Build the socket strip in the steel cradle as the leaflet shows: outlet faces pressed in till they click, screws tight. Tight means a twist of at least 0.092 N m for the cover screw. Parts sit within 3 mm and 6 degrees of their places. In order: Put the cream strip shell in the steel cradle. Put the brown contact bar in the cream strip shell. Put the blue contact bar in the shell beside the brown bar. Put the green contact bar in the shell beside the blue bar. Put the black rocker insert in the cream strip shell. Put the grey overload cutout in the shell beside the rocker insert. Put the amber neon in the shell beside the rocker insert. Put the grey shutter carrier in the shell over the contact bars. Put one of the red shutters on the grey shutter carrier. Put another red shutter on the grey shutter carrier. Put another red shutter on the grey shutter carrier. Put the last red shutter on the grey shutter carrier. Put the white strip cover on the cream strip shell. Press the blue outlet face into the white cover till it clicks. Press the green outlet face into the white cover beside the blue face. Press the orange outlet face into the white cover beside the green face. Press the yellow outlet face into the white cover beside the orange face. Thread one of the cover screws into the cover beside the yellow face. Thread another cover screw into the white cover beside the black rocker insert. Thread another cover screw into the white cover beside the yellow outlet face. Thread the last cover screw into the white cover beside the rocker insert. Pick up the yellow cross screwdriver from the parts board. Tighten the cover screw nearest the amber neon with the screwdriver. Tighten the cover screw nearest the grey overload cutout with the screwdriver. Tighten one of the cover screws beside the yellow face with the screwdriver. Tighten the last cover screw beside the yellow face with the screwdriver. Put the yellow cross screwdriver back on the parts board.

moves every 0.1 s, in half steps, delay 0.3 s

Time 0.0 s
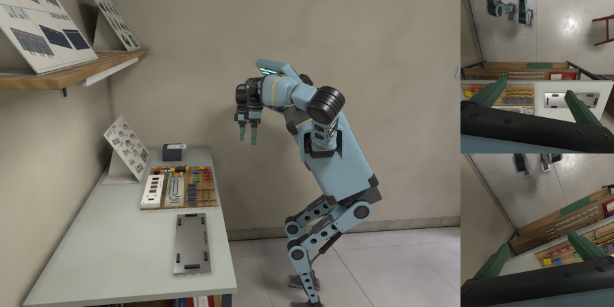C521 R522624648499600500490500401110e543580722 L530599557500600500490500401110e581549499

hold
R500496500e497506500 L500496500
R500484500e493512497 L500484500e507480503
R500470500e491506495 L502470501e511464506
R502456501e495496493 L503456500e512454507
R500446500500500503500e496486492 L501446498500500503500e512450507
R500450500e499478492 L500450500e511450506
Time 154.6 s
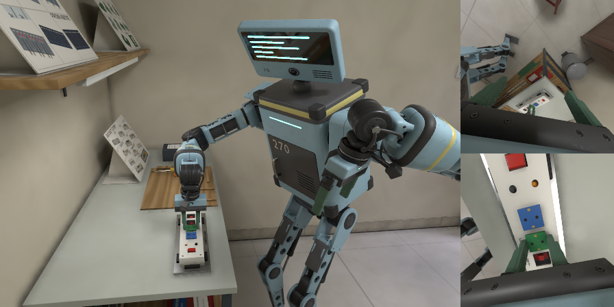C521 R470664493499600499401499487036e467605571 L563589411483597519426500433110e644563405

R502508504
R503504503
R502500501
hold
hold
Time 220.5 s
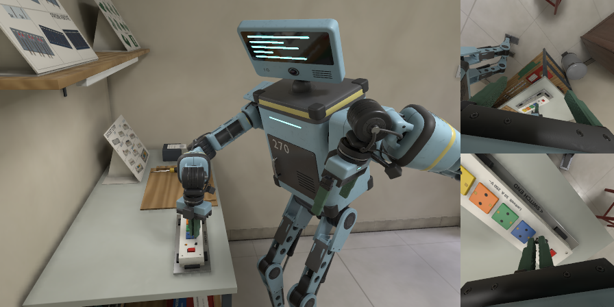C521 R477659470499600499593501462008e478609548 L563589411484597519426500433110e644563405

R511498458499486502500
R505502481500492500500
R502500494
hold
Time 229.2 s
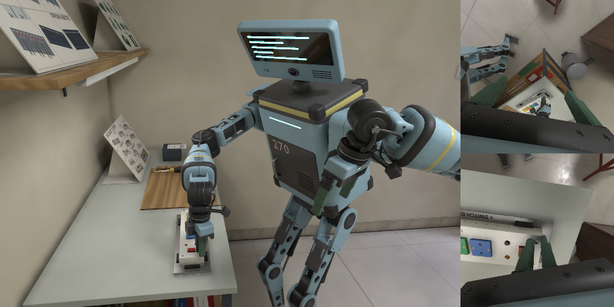C521 R482663457499600498564499423014e481595534 L563589411483597519426500433110e644563405

R499500502502568501486
R499500502500602500500
R501500498500608500500
R501500498500610500500e504516501
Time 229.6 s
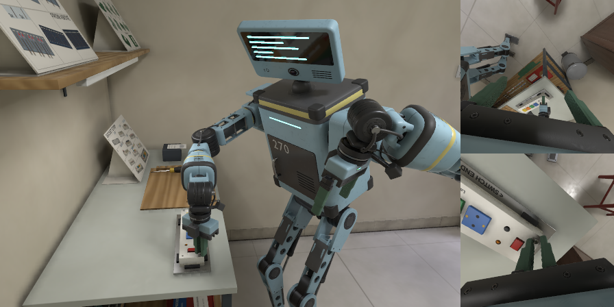C521 R482663457499600499573500431009e481595534 L563589411483597519426500433110e644563405

R503500497498610499500
R503500497498608499500
R503500497498608499500
R503500497498608499500
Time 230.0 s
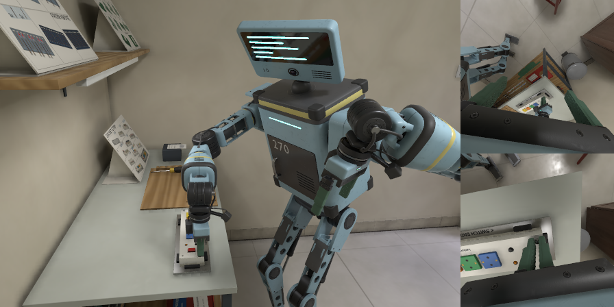C521 R482663457499600499498499400008e482598534 L563589411483597519426500433110e644563405

R503502497500608500500
R501502496499610502500
R501502496497610500500
R501502496497608500500
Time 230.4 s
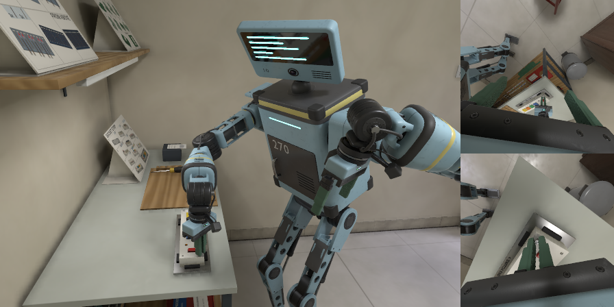C521 R482663458499600500425499434008e483599535 L563589411483597519426500433110e644563405

R499502494497608500500
R499502494498608499500e510518500
R499502494499608502500
R499502494499610502500
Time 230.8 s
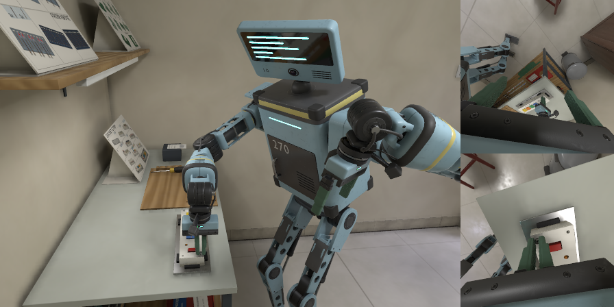C521 R482663458499600499401499512008e483602535 L563589411483597519426500433110e644563405

R498502496497610500500
R498502496499608502500
R498502496500608500500
R498502496500608500500
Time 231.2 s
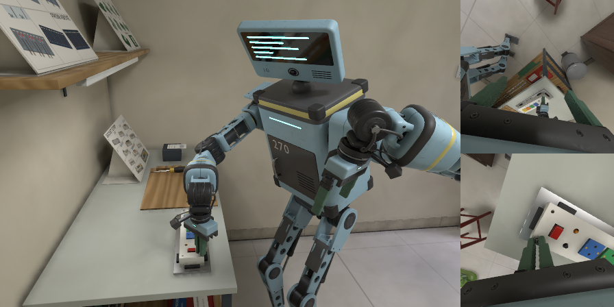C521 R482663457499600499443500582008e485605535 L563589411483597519426500433110e644563405

R497502497499608502500e516520500
R498502499499610502500
R498502499500610500500
R498502499500608500500
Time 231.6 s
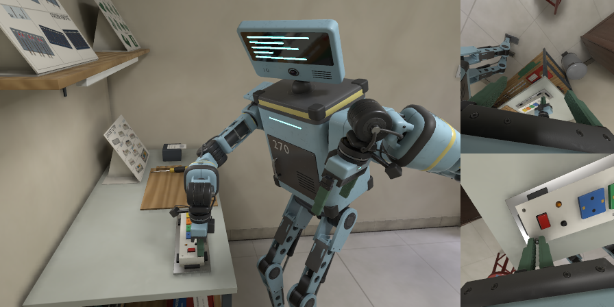C521 R482663457499600499522501598008e488609535 L563589411483597519426500433110e644563405

R498502499500606500500
R498502499500594500500
R499502502500580500500
R500502500500568500500e522524498
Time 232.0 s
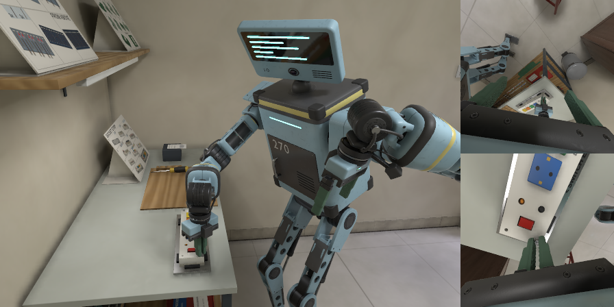C521 R482663457499600499587501550008e491612534 L563589411483597519426500433110e644563405

R500502500500540500500
R500502500500514500500
hold
hold
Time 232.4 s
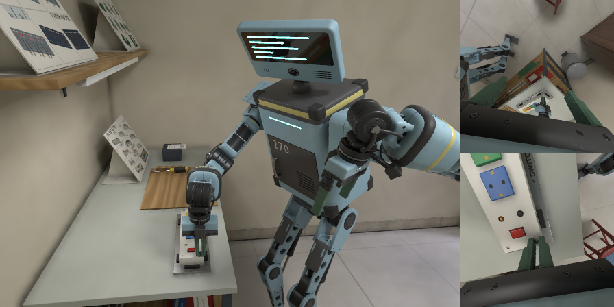C521 R482663457499600499600501503008e494615534 L563589411483597519426500433110e644563405

R500502500500456500510
R500502500500410500506
R499500502500396500500
R500498500500396500500
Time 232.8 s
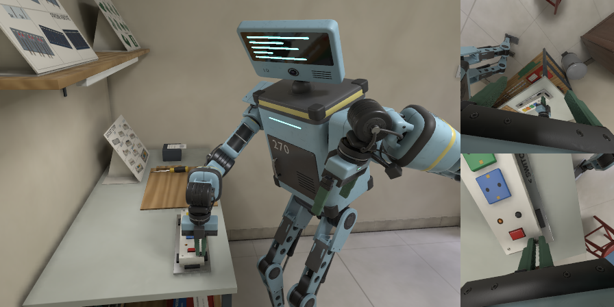C521 R482664457499600499599501515016e494615534 L563589411483597519426500433110e644563405

R501500498500398500500
R500500500500398500500e490490502
R500500500500396500500
R500500500498396499500
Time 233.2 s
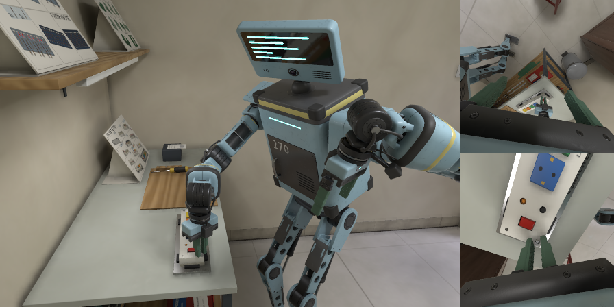C521 R482664457499600499558501581014e490611535 L563589411483597519426500433110e644563405

R498498499498398499500
R500500500500398500500
R500500500500398500500
R500500500500396500500
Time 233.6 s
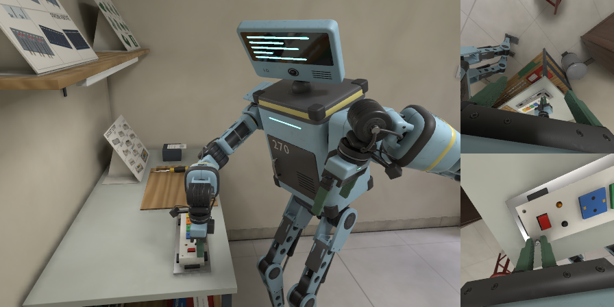C521 R482664457500600499483501599014e488609535 L563589411483597519426500433110e644563405

R500498500499396502500
R500500500500398500500
R500500500500398500500
R501500498500398500500
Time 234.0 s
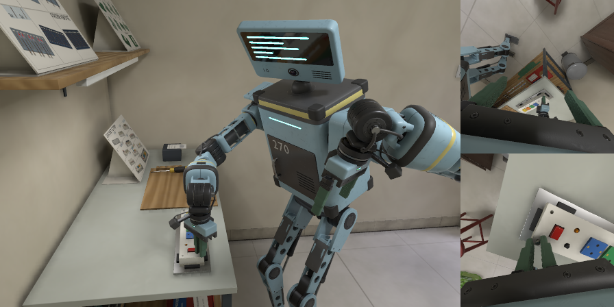C521 R482664457499600499418500557014e485605535 L563589411483597519426500433110e644563405

R500500500500396500500e497494500
R500498500500396500500
R500500500500398500500
R500500500500398500500
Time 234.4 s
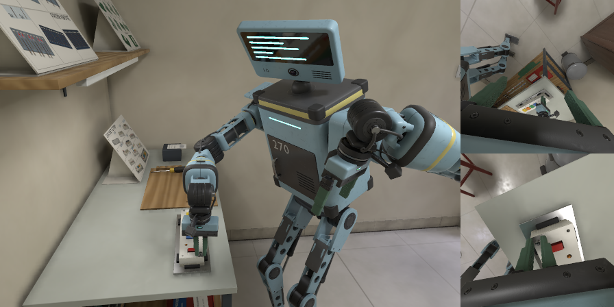C521 R482664457499600499402499482014e484603535 L563589411483597519426500433110e644563405

R500500500500398500500
R500500500500396500500
R500500500500396500500
R500500500500398500500
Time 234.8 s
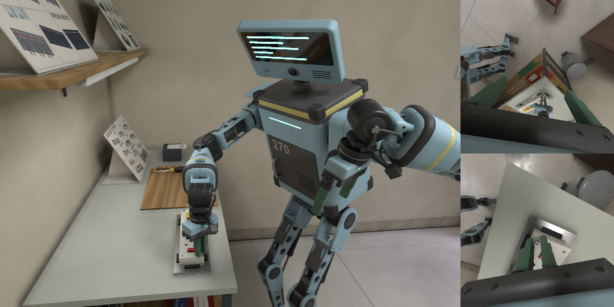C521 R482664457499600499444498417014e483600535 L563589411483597519426500433110e644563405

R500500500500398500500
R500500500500396500500
R500500500500396500500
R498500499502398501500
